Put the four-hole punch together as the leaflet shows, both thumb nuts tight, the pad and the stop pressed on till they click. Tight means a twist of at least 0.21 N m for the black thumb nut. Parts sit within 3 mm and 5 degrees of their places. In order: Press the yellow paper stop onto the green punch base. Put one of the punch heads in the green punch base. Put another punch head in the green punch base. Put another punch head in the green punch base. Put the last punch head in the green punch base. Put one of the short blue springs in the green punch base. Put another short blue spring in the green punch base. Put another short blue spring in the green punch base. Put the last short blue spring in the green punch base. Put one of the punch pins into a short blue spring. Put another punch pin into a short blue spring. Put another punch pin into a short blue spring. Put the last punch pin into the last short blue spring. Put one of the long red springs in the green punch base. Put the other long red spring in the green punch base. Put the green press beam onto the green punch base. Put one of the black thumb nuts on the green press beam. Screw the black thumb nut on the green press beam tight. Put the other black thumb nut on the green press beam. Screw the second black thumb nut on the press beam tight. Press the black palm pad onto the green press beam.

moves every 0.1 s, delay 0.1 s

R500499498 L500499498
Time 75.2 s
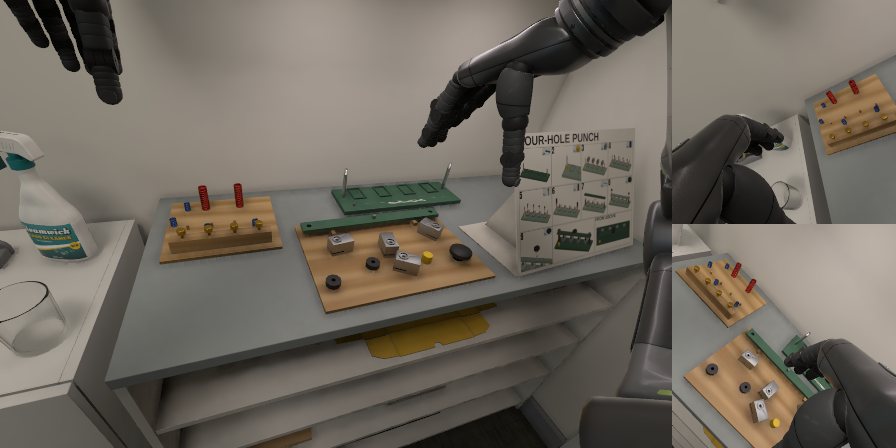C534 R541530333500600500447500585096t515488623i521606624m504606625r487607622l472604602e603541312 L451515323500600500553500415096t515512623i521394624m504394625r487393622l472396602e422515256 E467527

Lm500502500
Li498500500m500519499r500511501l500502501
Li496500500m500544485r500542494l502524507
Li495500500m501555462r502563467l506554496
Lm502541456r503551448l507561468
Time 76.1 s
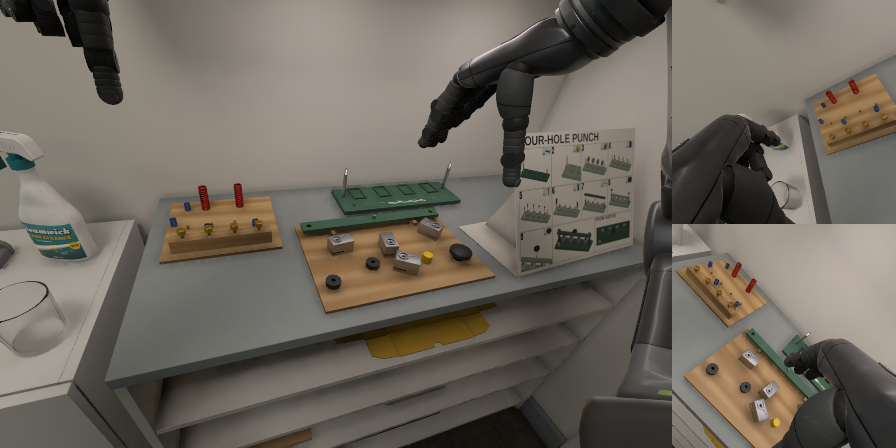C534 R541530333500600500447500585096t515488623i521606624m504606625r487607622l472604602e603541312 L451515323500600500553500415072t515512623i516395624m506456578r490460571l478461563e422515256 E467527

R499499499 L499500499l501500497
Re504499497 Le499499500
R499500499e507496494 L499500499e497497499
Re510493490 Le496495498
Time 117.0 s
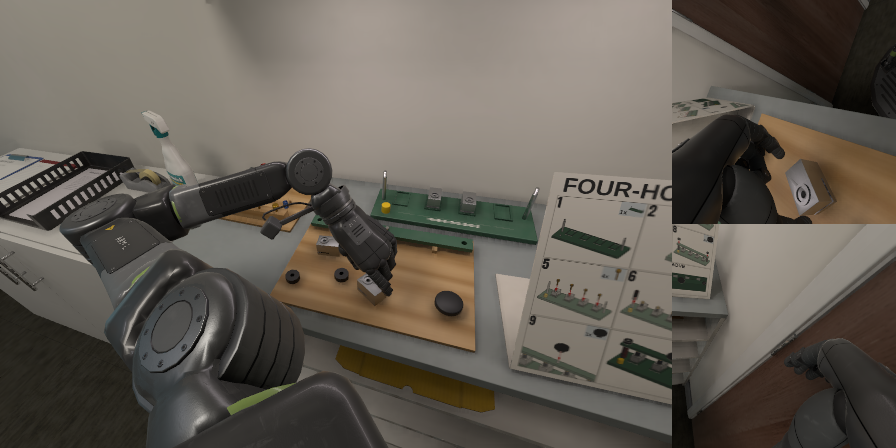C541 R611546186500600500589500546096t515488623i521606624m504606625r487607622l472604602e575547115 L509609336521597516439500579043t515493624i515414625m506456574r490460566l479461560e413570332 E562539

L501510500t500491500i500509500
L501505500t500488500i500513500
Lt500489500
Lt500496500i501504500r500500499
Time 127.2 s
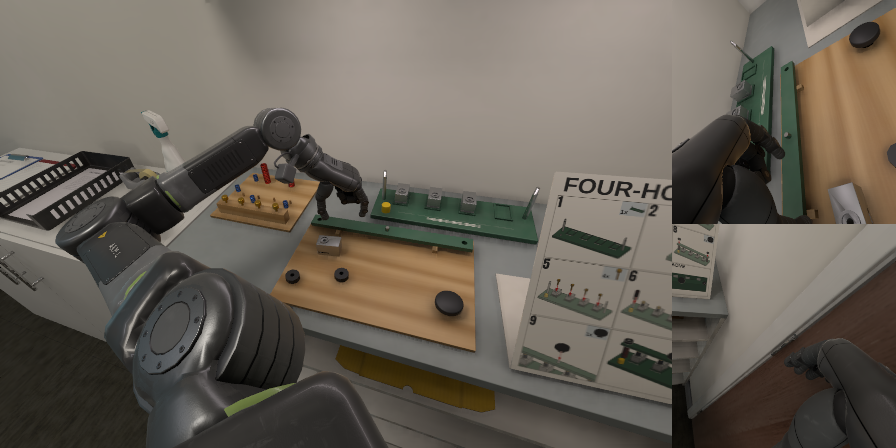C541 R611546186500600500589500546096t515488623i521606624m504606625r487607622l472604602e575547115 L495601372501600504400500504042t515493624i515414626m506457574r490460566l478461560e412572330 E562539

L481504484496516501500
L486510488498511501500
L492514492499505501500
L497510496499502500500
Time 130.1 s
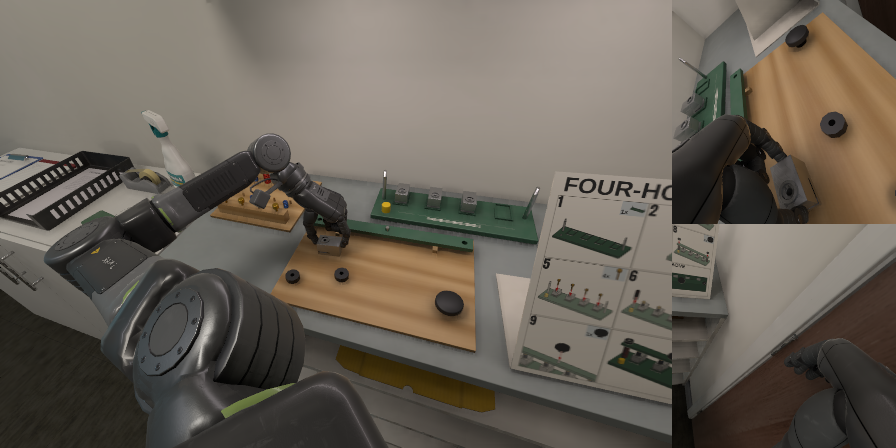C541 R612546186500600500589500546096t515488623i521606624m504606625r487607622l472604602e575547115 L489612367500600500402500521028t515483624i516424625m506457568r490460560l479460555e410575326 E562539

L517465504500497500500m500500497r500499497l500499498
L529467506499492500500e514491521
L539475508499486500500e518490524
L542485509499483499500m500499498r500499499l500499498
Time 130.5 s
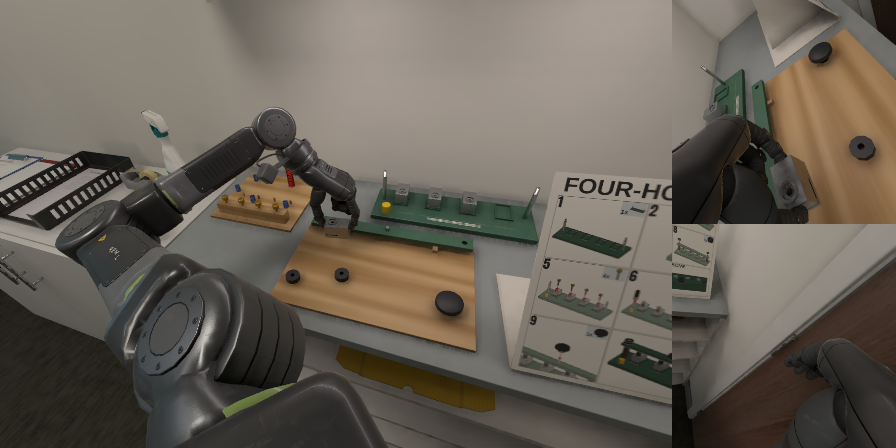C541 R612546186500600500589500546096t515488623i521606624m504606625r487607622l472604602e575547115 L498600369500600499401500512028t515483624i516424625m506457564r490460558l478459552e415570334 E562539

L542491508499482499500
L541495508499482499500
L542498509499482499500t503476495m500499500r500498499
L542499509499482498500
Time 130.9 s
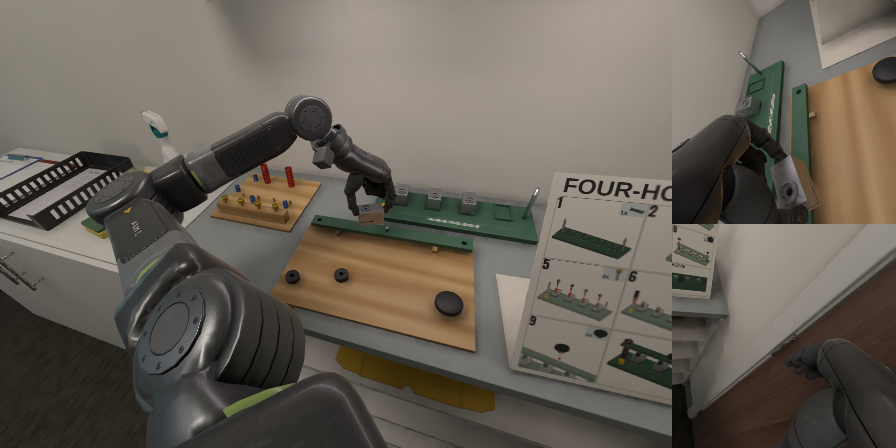C541 R611546186500600500589500546096t515488623i521606624m504606625r487607622l472604602e575547115 L514597372501600497401501489028t515483624i516424625m506456563r490459557l478458551e421565341 E562539

L542499509500482498500
L542499509500481498500
L542499509500481498500
L542499509500482498500
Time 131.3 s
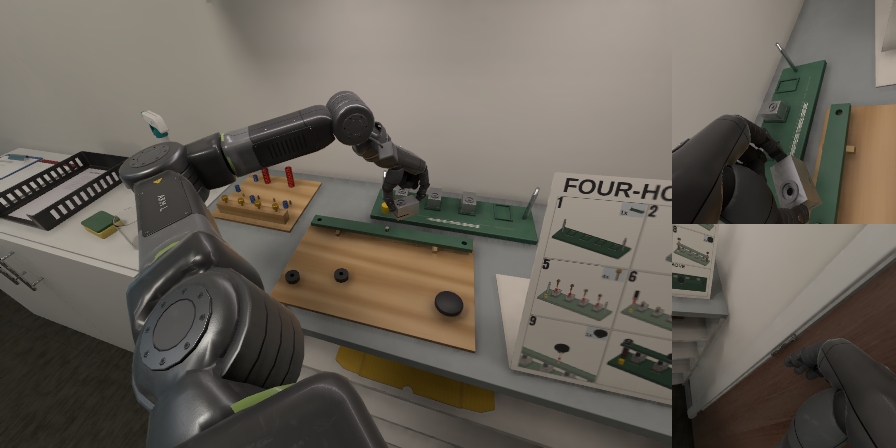C541 R611546186500600500589500546096t515488623i521606624m504606625r487607622l472604602e575547115 L534597376505600496409503459028t516483624i516424626m506455563r490457556l478458551e436557352 E562539

L541498509500482499500
L542498509500482499500
Re500500501 L542498509500482498500e543484513
L541499508500482498500e544484510
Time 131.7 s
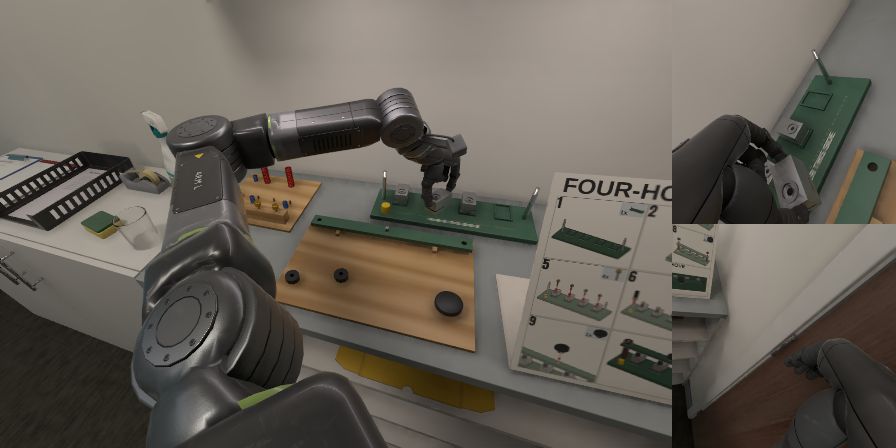C541 R611546186500600500589500546096t515488623i521606624m504606625r487607622l472604602e575547115 L553597380507600497423503436028t516483624i516424626m506455563r490457556l478458551e454550359 E562539

L541497509501481498500e546485508
L541499508501481498500
L541499508501482498500
L540500508501482498500
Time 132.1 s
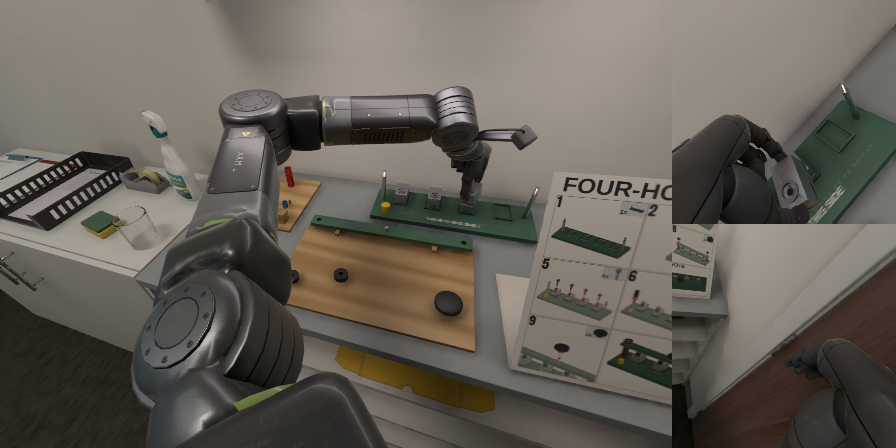C541 R611546186500600500589500546096t515488623i521606624m504606625r487607622l472604602e575547115 L568597383510599499441505420028t516483624i516424626m506455563r490457556l478458551e469546361 E562539

L540503508501482498500
L537512508500485499500e549499492
L532520507500489499500e544503491
L520523504
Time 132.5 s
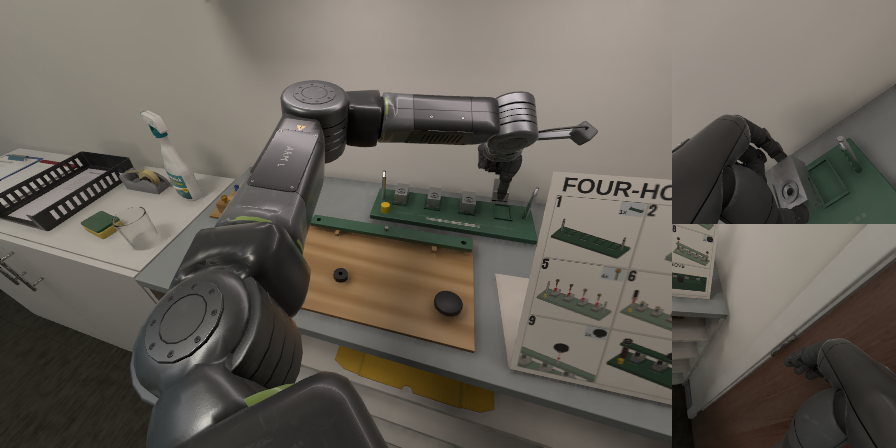C541 R611546186500600500589500546096t515488623i521606624m504606625r487607622l472604602e574547115 L588601387512599502465506407028t516483624i516424626m506455563r490457556l478458551e496545358 E562539

L507520502
L499510501
L497502500501500500500
hold
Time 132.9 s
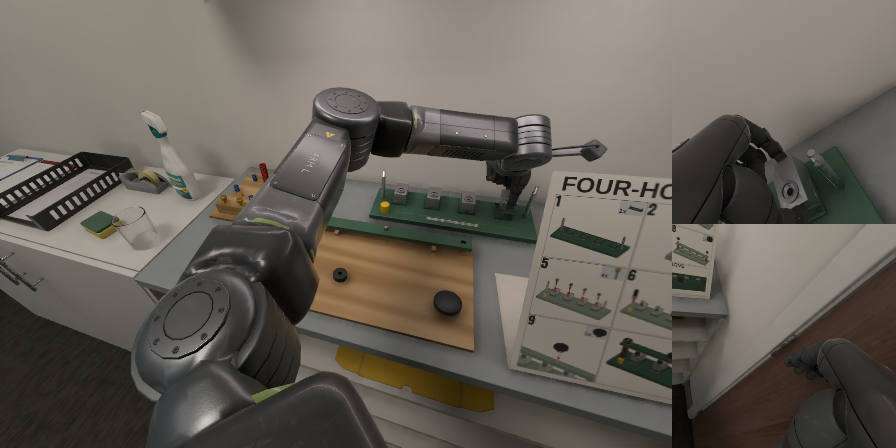C541 R611546186500600500589500546096t515488623i521606624m504606625r487607622l472604602e574547115 L591608388512599502467506406028t516483624i516424626m506455563r490457556l478458551e499547357 E562539

hold
hold
hold
L498497499
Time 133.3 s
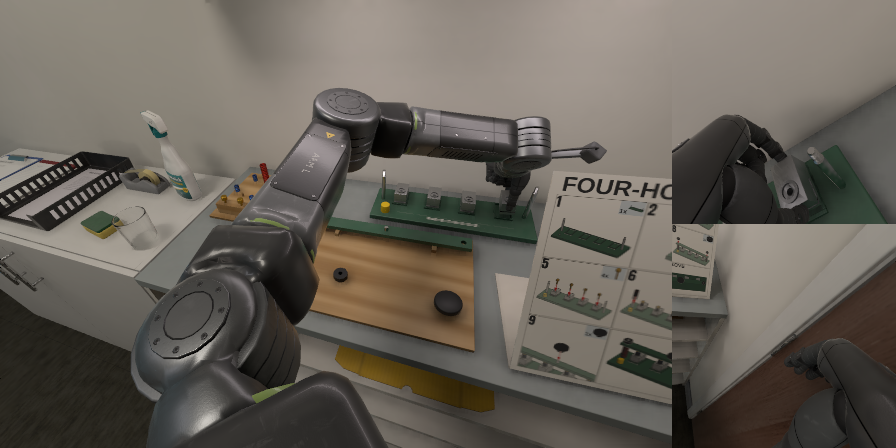C541 R611546186500600500589500546096t515488623i521606624m504606625r487607622l472604602e574547115 L591608388512599503467507406028t516483624i516424626m506455563r490457556l478458551e499547357 E562539

L497496499
hold
hold
hold
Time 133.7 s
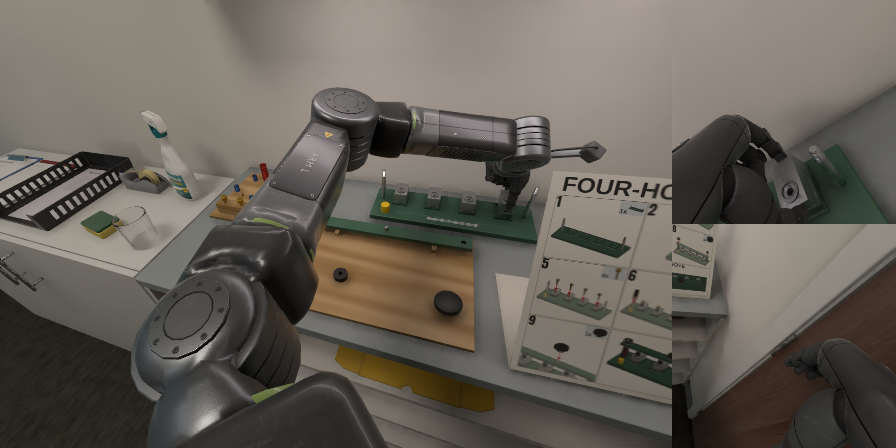C541 R611546186500600500589500546096t515488623i521606624m504606625r487607622l472604602e574547115 L591608388512599503467507406028t516483624i516424626m506455563r490457556l478458551e499547357 E562539

L498501501500499500500
L498503501
L498504501
L498503500
L495501498
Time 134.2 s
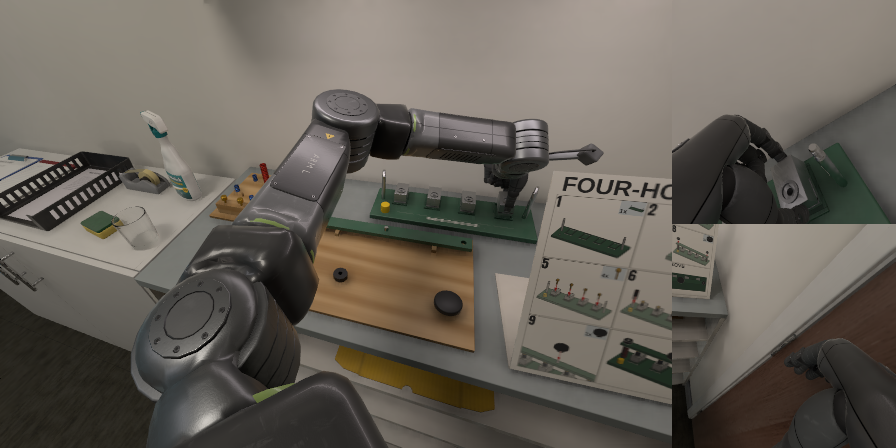C541 R611546186500600500589500546096t515488623i521606624m504606625r487607622l472604602e574547115 L591610388512599503468507405028t516483624i516424626m506455563r490457556l478458551e499548357 E562539

L493499496
L496498498499500503500
L500500499498500506500
L502501499497500508500
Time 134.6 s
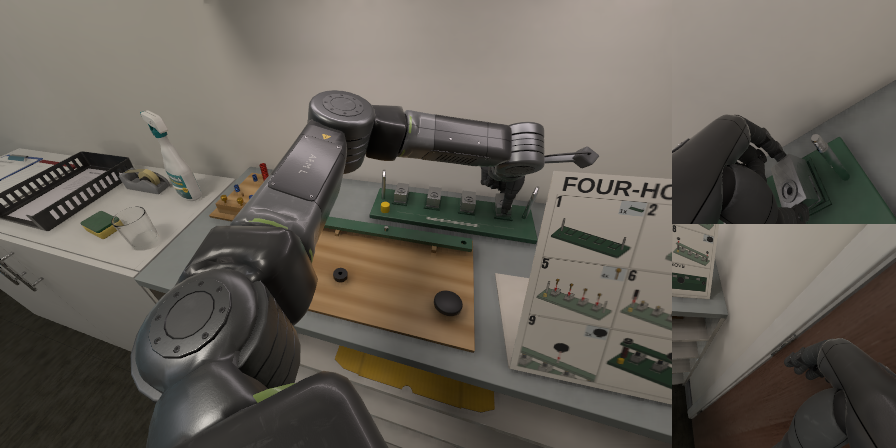C541 R611546186500600500589500546096t515488623i521606624m504606625r487607622l472604602e574547115 L589610388509600502468505405028t516482624i516423626m506455563r490457556l478458551e499548357 E562539

L502501499498500508500
L501502499499500505500
L501502499
hold
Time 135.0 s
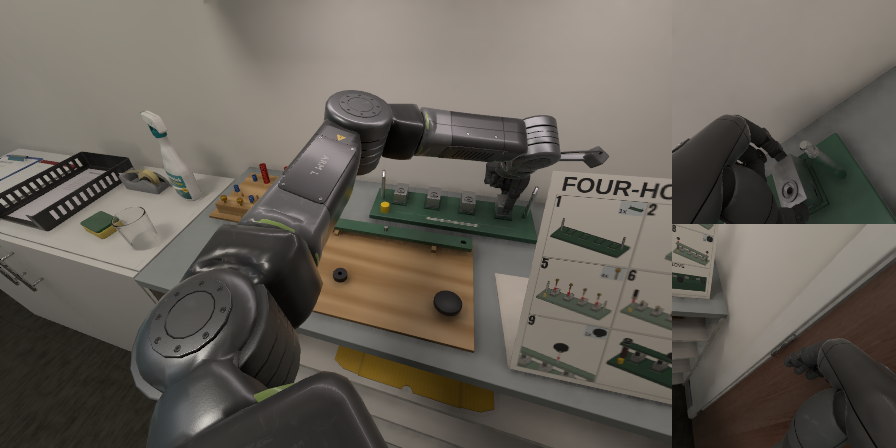C541 R611546186500600500589500546096t515488623i521606624m504606625r487607622l472604602e574547115 L590611388501600500468501405028t516482624i517423626m506455563r490457556l478458551e503548355 E562539

hold
hold
Lt501488498i500512498
Lt500499500i500501500
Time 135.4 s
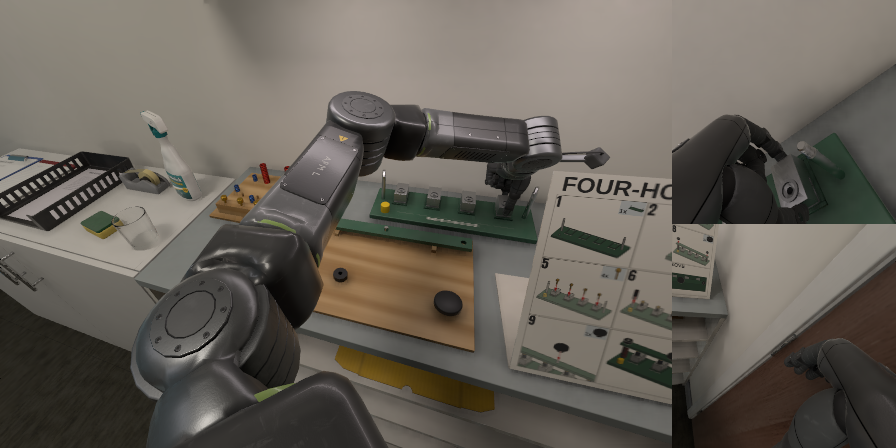C541 R611546186500600500589500546096t515488623i521606624m504606625r487607622l472604602e574547115 L591612388501600500468500405028t516482624i517423626m506455563r490457556l478458551e504548355 E562539

Lt500501500i500499500
L498499500t500502500i500499500
Lt500502500i500499500
Lt500503500i500498500
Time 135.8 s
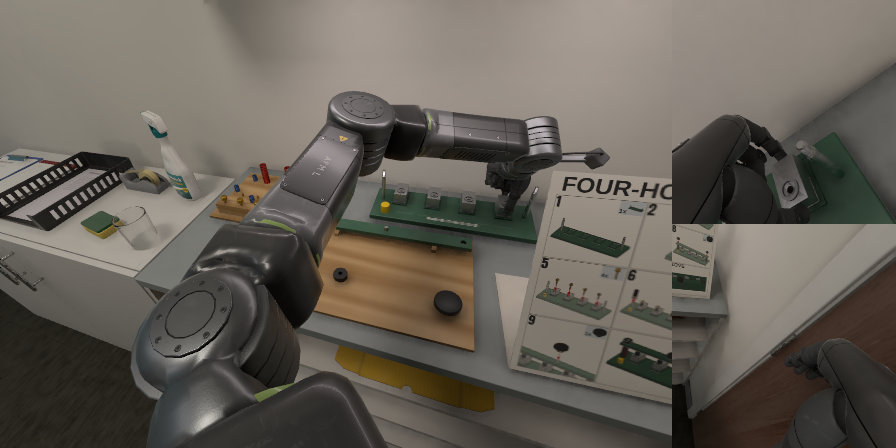C541 R611546186500600500589500546096t515488623i521606624m504606625r487607622l472604602e574547115 L590612388501600500468500405031t517484624i516420626m506455563r490457556l478458551e504548355 E562539

Lt500507500i500494500m500501504r500500503l500501503
L499497500t499506500i499495500m500500506r500501504
L499492500i499498500m500500506r500502507l501502506
L499484500t499495500i499502500m500501508r500502508l501502507
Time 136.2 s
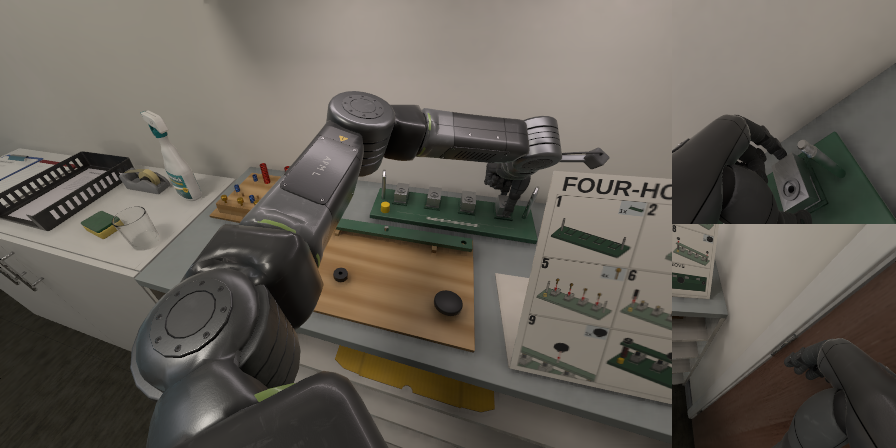C541 R611546186500600500589500546096t515488623i521606624m504606625r487607622l472604602e574547115 L590611388501600500468500405040t516490624i516415626m506455568r490458559l478459553e504548355 E562539

L496472500t499489500i499508500e496485500
L490462501t499488500i499511500
L476461503500503501500t500490500i500511500
L463466505500507502500t500500499i500503499
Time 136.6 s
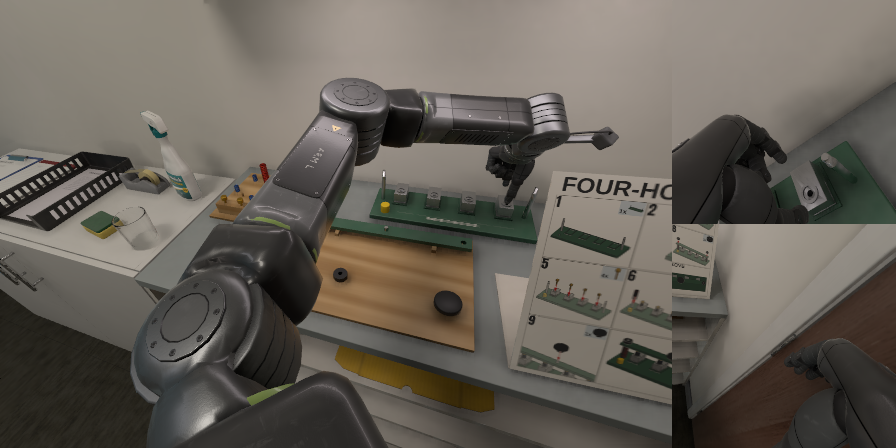C541 R611546186500600500589500546096t515488623i521606624m504606625r487607622l472604602e574547115 L589601388501600500468500405027t515482625i515422626m506457574r490460566l479461560e501543356 E562539

L453476507501512502500t501492498i501510498m500500499r500500498l500500499
L448486508501515503500t500498500i500504500m500499500r499500500l500500499
L447494508501516503500l501500500
L447497508501517503500i500501500m500500501r500500501l500500501e442509500
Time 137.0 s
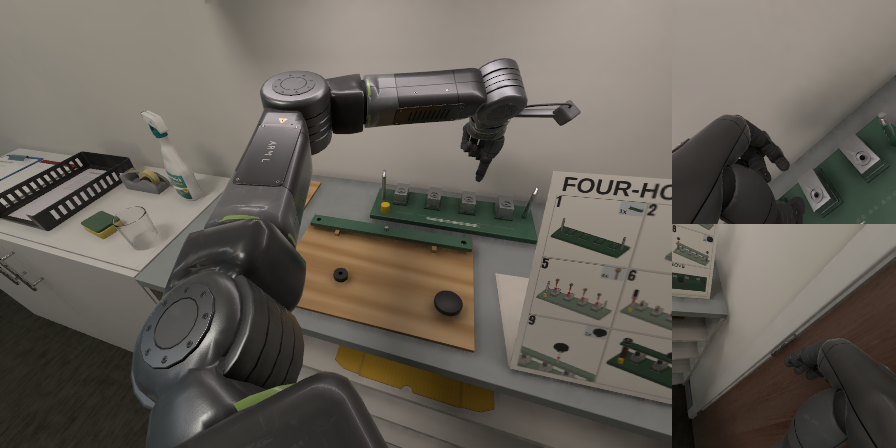C541 R611546186500600500589500546096t515488623i521606624m504606625r487607622l472604602e575547115 L567590392497600502451500413016t515475624i515432625m506456574r490460566l479461559e474543360 E562539

L446499508501517503500t500489498i501511497m500500498r500500498l500500499
L446499507502517503500t500499500i500501500m500501500r501500500l500500501
L447500507502516503500m500500501l501500500
L446499507502516503500r500500501l500500501
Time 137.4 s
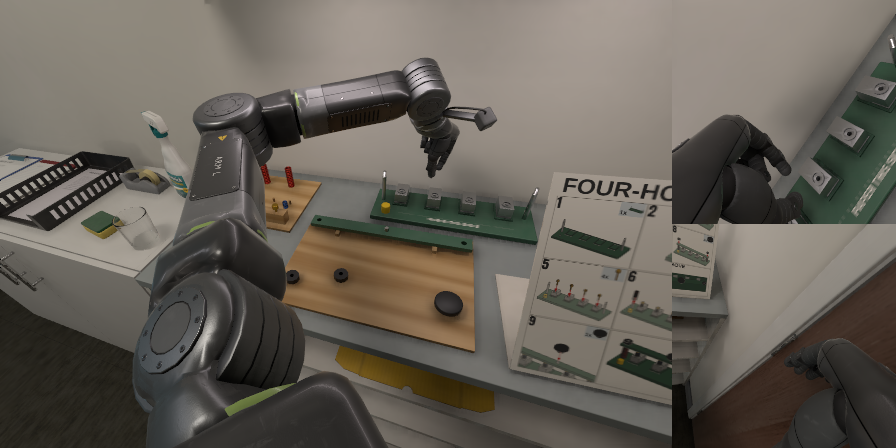C541 R611546186500600500589500546096t515488623i521606624m504606625r487607622l472604602e575547115 L547590395494600506432500426008t515470623i516437624m506456573r490460565l479461559e455548359 E562539

L447499507502517502500
L447499507502517502500
L446500508503517502500
L446500508503517502500e470525479
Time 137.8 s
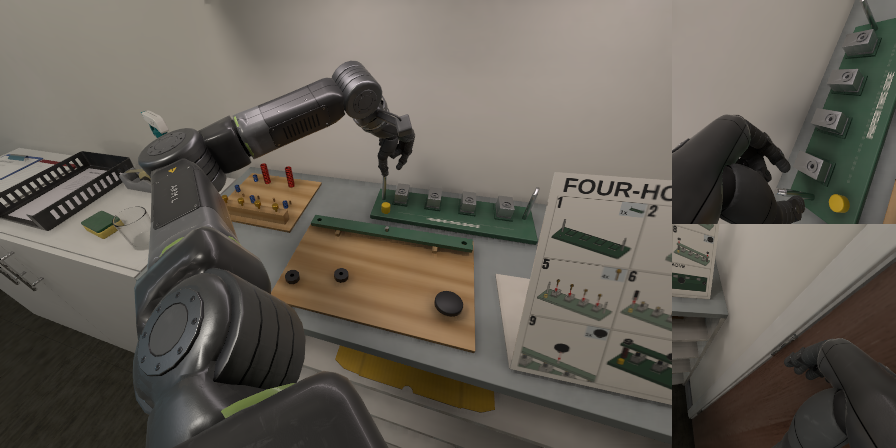C541 R611546186500600500589500546096t515488623i521606624m504606625r487607622l472604602e575547115 L520590399494599512414501448015t515474624i515432625m506456575r490460566l478461560e431560349 E562539

L448500507503516502500e475523480
L447500507503517502500i500499500e478520480
L446500508503517502500e482516482
L447500508503517502500e486515484
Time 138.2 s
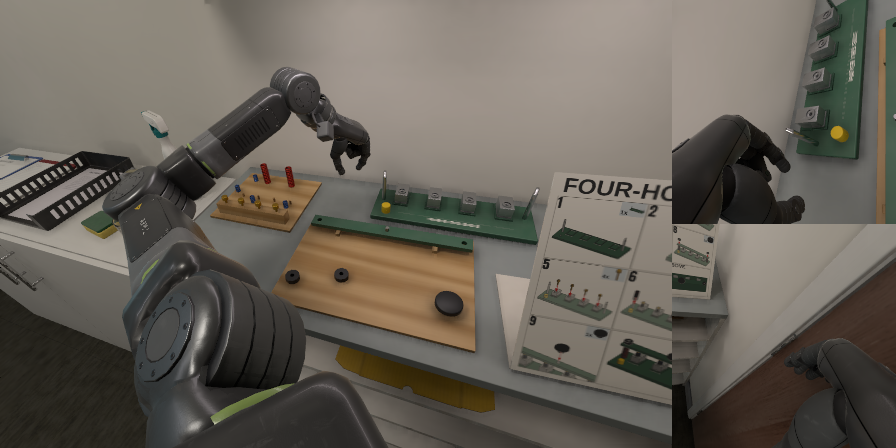C541 R612546186500600500589500546096t515488623i521606624m504606625r487607622l472604602e575547115 L497590403495598518404501471015t515475624i515432625m506456575r490460566l478461560e421569340 E562539

L448501507503516502500
L448504507503516501500
L450512507503516501500
L453520507503515501500
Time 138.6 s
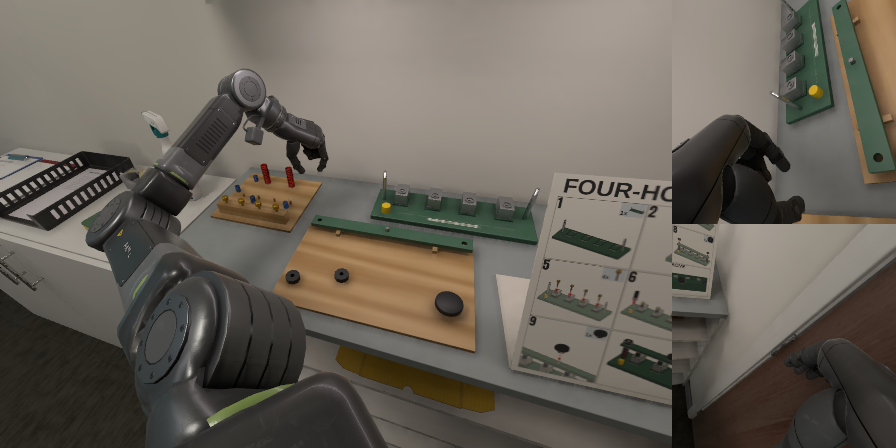C541 R612546186500600500589500546096t515488623i521606624m504606625r487607622l472604602e575547115 L473592406500597523400501495016t515475624i516432625m506456575r490460566l478461560e416574334 E562539

L463529506502510501500e496510492
L476535504501505501500e497512492
L488532502e497510492
L497524501e499508495
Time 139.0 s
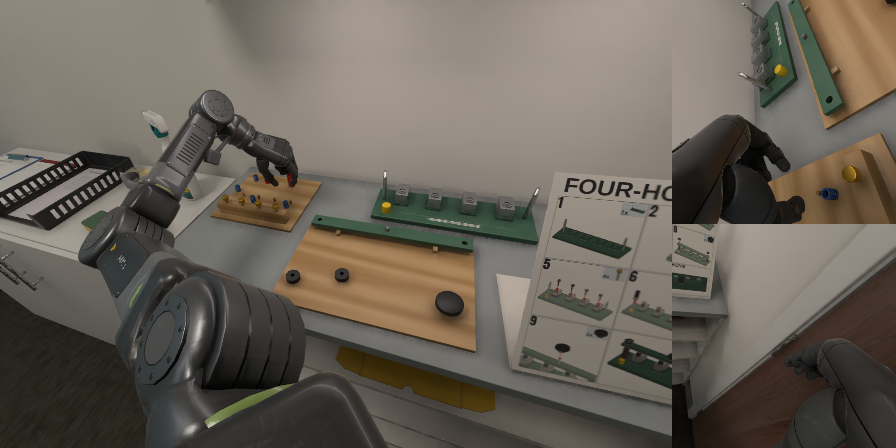C541 R612546186500600500589500546096t515488623i521606624m504606625r487607622l472604602e575547115 L459605409503597525400500508016t515475624i516432625m506456575r490460566l478461560e415578331 E562539

L501512500e500504499
hold
hold
hold
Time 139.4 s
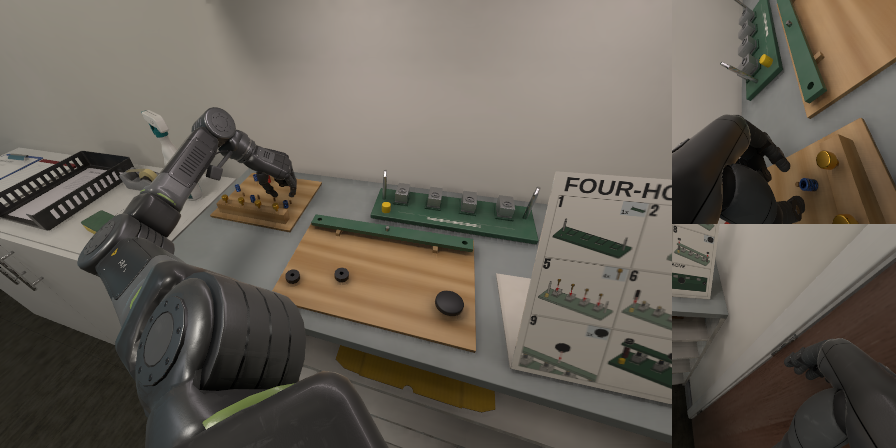C541 R612546186500600500589500546096t515488623i521606624m504606625r487607622l472604602e575547115 L458610409502597525400500508016t515475624i516432625m506456575r490460566l478461560e415579330 E562539

hold
hold
L502500500
L503500500
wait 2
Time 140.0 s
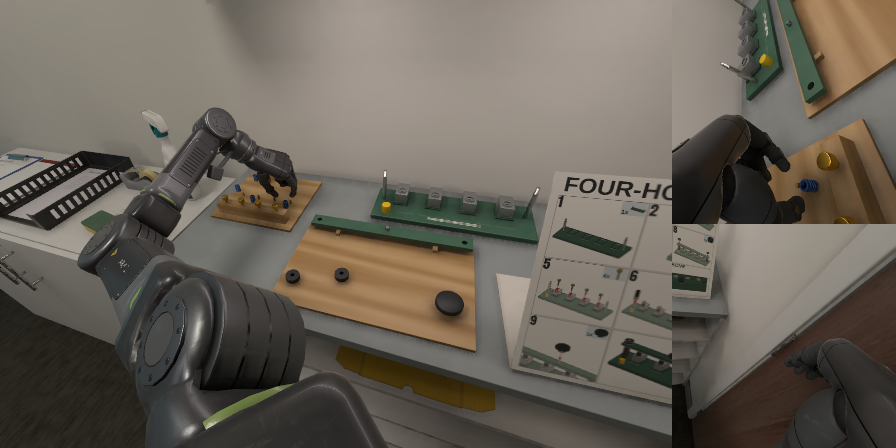C541 R612546186500600500589500546096t515488623i521606624m504606625r487607622l472604602e575547115 L459610409502597526400500508016t515475624i516432625m506456575r490460566l478461560e415579330 E562539

hold
L502505500
L502511500
L501514500
L501511500t500497500i500503500
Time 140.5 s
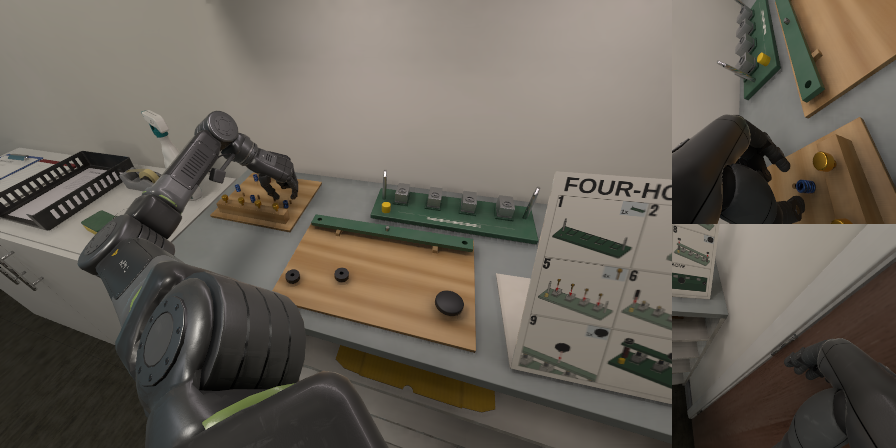C541 R612546186500600500589500546096t515488623i521606624m504606625r487607622l472604602e575547115 L459613409502597526400500508016t515475624i516432625m506456575r490460566l478461560e415580330 E562539

L501507499t500492500i500508500
L501504499t500498500i500502500m500500499
Lt500494499i500506499m500500497r500500498l501499498
Lt500497500i500504500m500500499r500500501l501500500
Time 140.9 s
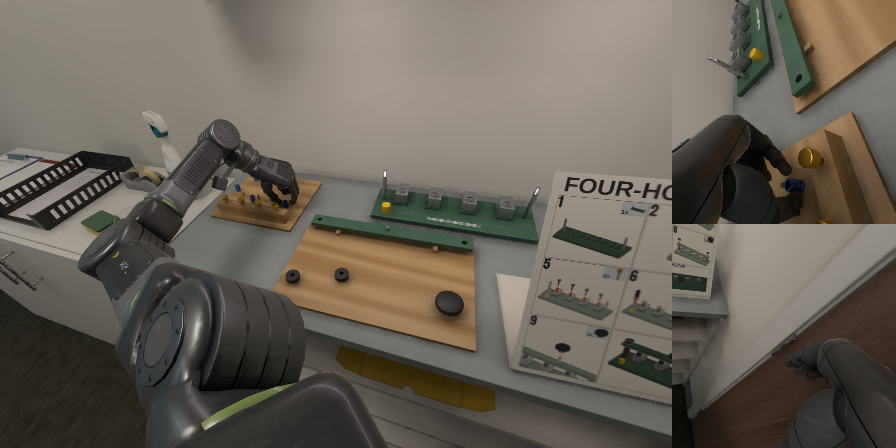C541 R612546186500600500589500546096t515488623i521606624m504606625r487607622l472604602e575547115 L459616409502597526400500508009t515470624i516436626m506456574r490460566l478461560e415580330 E562539

Lm500500501r500500501
Lt500497500i500503500r500500501
Lt500499499m500500501
Lt500495498i501506498m500500498r500500498l500500498
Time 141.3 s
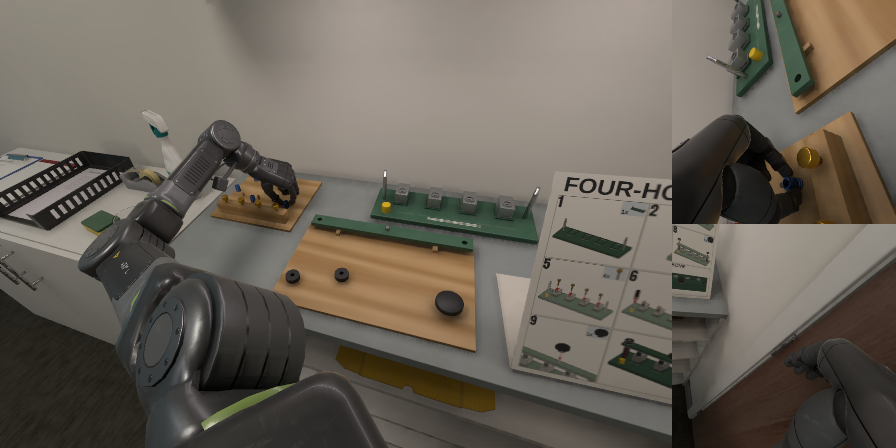C541 R612546186500600500589500546096t515488623i521606624m504606625r487607622l472604602e575547115 L459616409502597526400500508003t515467624i516440626m506456574r490460566l479461560e415580330 E562539

Lm500500497r500500497l500500497
Lm500500497r500500497
Lm500500497r500500497l500500497
Lm500500497r500500497
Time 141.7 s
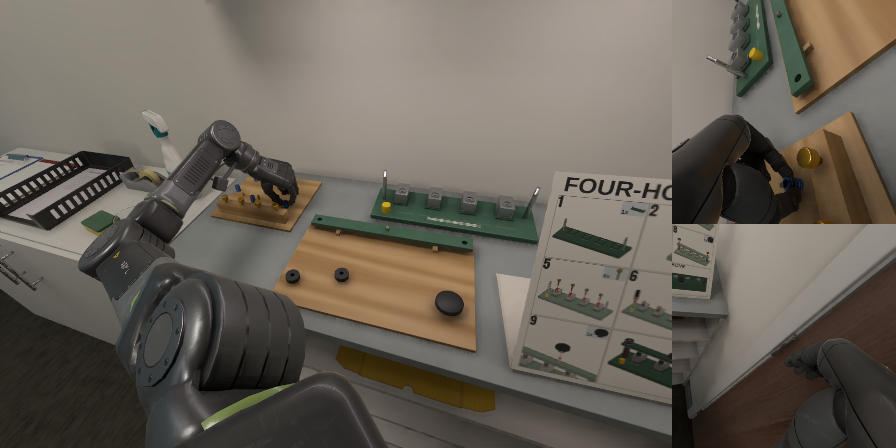C541 R612546186500600500589500546096t515488623i521606624m504606625r487607622l472604602e575547115 L459616409502597526400500508002t515466624i516442625m507456571r490460563l479461557e415580329 E562539

Lm500500497r500500497l500499498
L501497500
L501491500m500500497r500499498l500499499
L501482500
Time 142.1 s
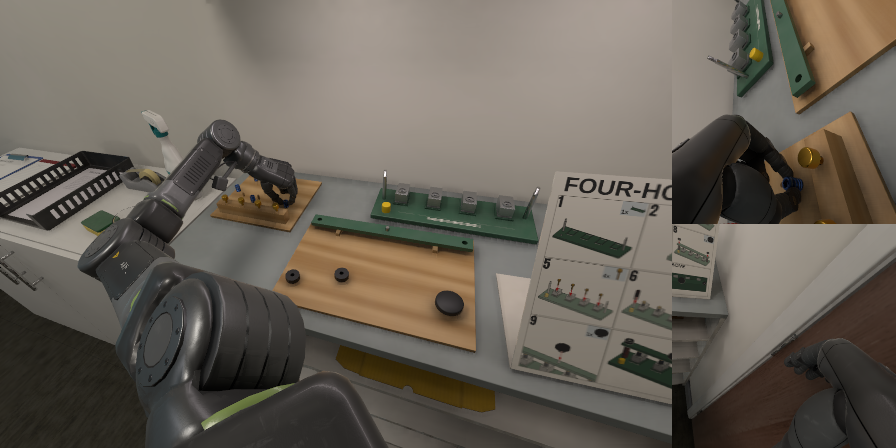C541 R612546186500600500589500546096t515488623i521606624m504606625r487607622l472604602e575547115 L459615409502597526400500508002t515466624i516442625m507456568r490460560l478460555e415580330 E562539

L502468499
L505456499500499500500
L516452499500494499500e504491508
L528457499500489498500
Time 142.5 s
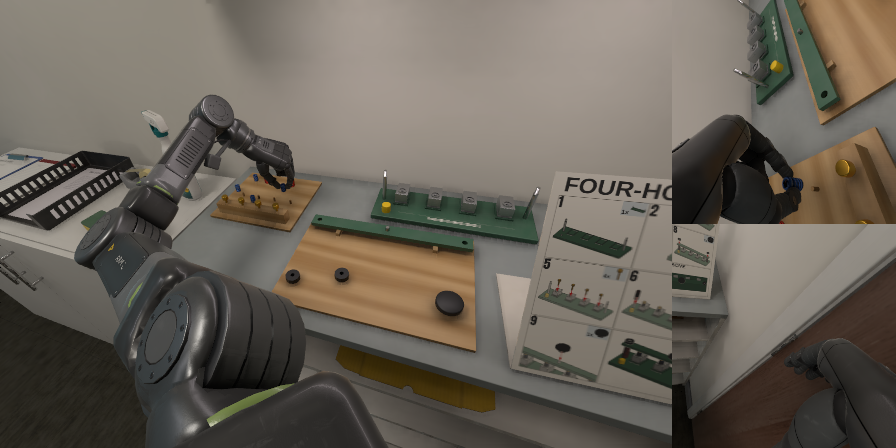C541 R612546186500600500589500546096t515488623i521606624m504606625r487607622l472604602e575547115 L460601409502597526400500507002t515466624i516442625m507456566r490459559l478460554e415576331 E562539

L542466499500486497500
L551478498500484496500
L556488497500483496500
L557494497501483496500e508494510
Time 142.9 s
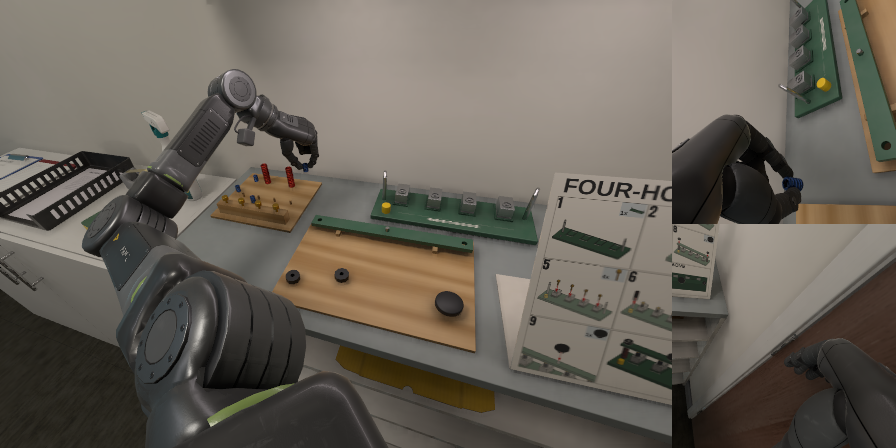C541 R612546186500600500589500546096t515488623i521606624m504606625r487607622l472604602e575547115 L482588408501597526402506481002t515466624i516442625m507456566r490459559l478460554e417572336 E562539

L558498497501484496500e511492513
L558499497501484496500e514487516
L558500497502484497500e518483519
L557501497502484497500e522480521
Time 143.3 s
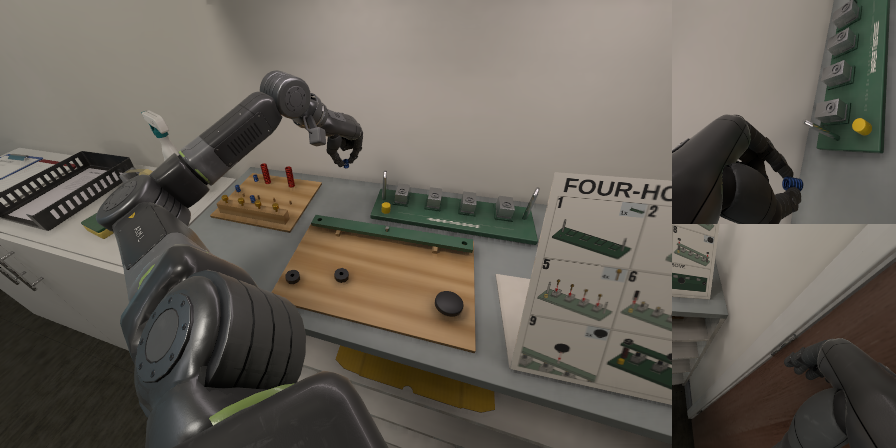C541 R612546186500600500589500546096t515488623i521606624m504606625r487607622l472604602e575547115 L503588407499596527408510461002t515466624i516442625m507456566r490459559l478460554e422569341 E562539

L557505497502484496500e529478523
L555510497502484497500
L547520498502487497500t501496500r500499500l500500499
L536530498502491498500
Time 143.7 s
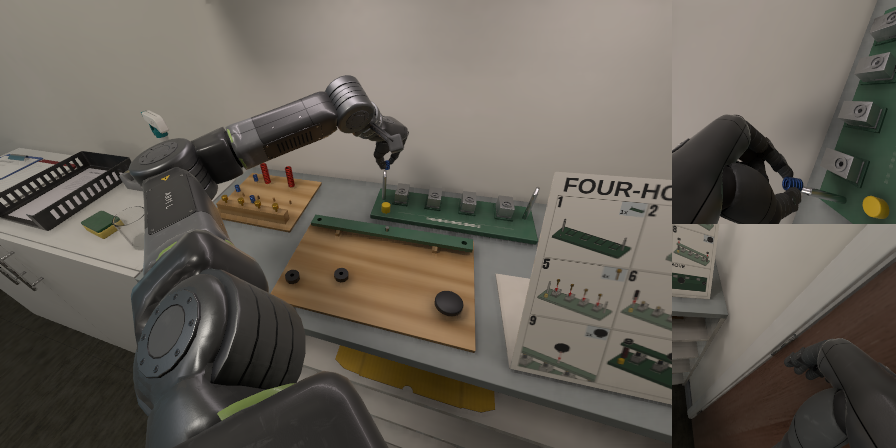C541 R611546186500600500589500546096t515488623i521606624m504606625r487607622l472604602e575547115 L527591405497596529420515441002t515466624i516442625m507456566r490459559l478460554e434559351 E562539

L521530499501495499500
L508524500t501495499
L501514500
hold
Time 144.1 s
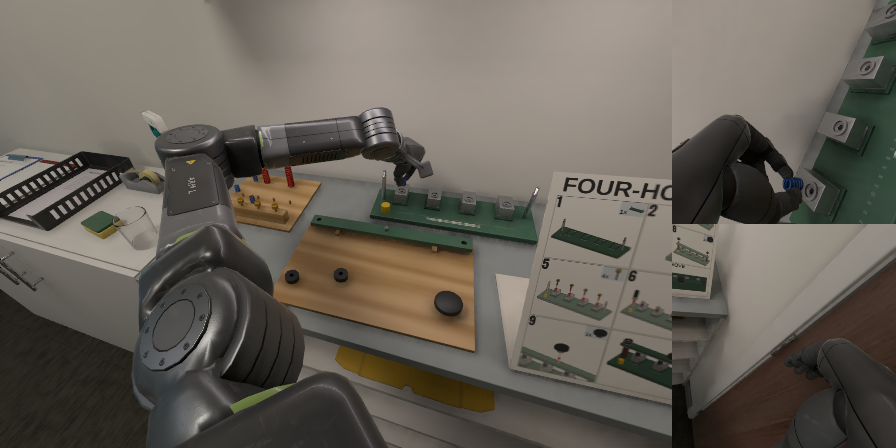C541 R611546186500600500589500546096t515488623i521606624m504606625r487607622l472604602e575547115 L535603405496595530425517437002t516466624i516442625m507456566r490458559l478460553e442555355 E562539

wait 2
L500499500
hold
L499499500
hold
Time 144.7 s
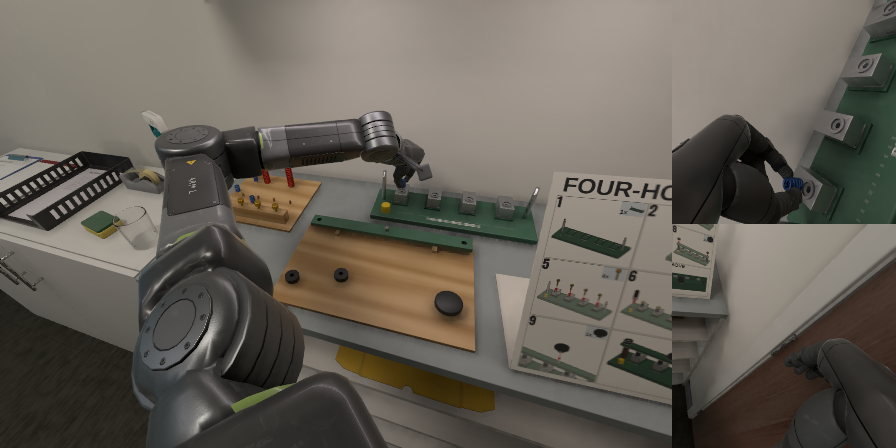C541 R611546186500600500589500546096t515488623i521606624m504606625r487607622l472604602e575547115 L534603405496595530424517437002t516466624i516442625m507456566r490458559l478460553e442555355 E562539

hold
hold
L500503501
L500507501501500501500
L500507500
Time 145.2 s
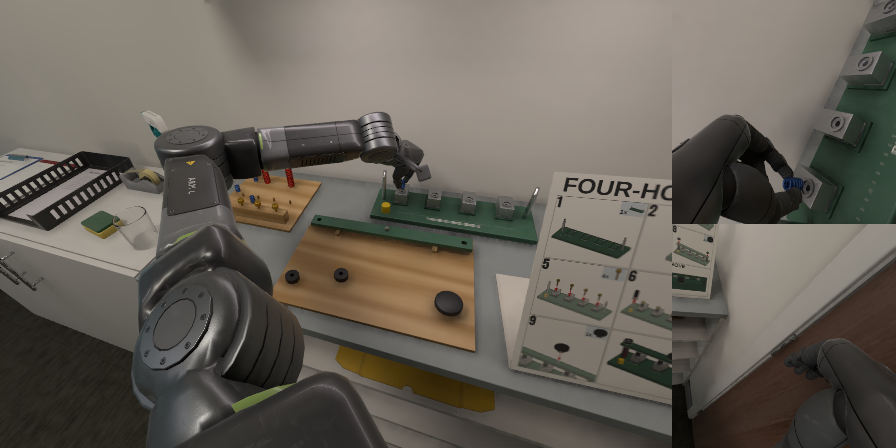C541 R611546186500600500589500546096t515488623i521606624m504606625r487607622l472604602e575547115 L534604405496595530425517437002t516466624i516442625m507456566r490458559l478460553e442555355 E562539

L501505499
L500502498
L498501498500499501500
L499500500497499504500
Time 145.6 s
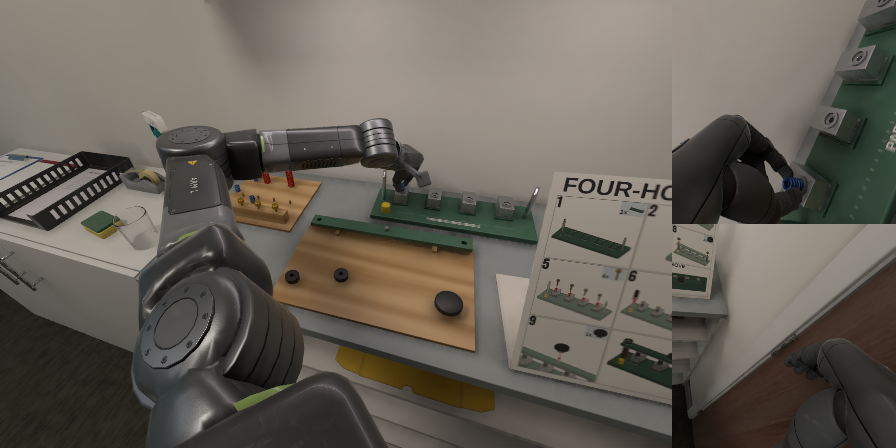C541 R611546186500600500589500546096t515488623i521606624m504606625r487607622l472604602e575547115 L534606405495595531424517437002t516466624i516442625m507456566r490458559l478460553e442555355 E562539

L501501501494500507500
L503501502492500509500
L503501503493500509500
L503500502496500505500
